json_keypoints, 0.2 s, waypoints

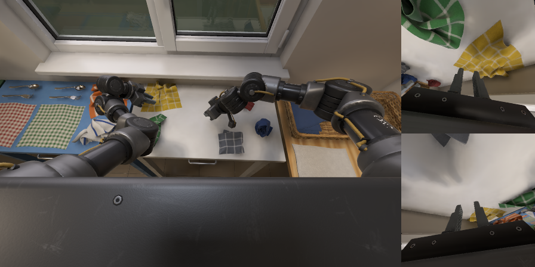R 536 -39 896, 35 37 -86, -73 69 1, 28. L 607 240 893, 30 -49 -82, 86 52 0, 22. Base. Head 0 64. Camera 112 0 1538, 43 0 -90, 0 -100 0
{"right": {"points": [494.2, -83.6, 999.0, 553.1, -55.1, 895.6, 518.2, -22.2, 895.9]}, "left": {"points": [570.5, 298.8, 991.5, 624.7, 250.6, 893.5, 588.4, 228.7, 893.4]}, "base": [0.0, 0.0, 0.000], "head": [0.001, 1.121]}

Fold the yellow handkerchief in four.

{"right": {"points": [527.3, -52.8, 987.6, 583.7, -16.0, 885.5, 546.4, 11.8, 885.6]}, "left": {"points": [567.4, 330.4, 989.7, 624.2, 287.8, 890.2, 585.6, 261.9, 890.2]}}
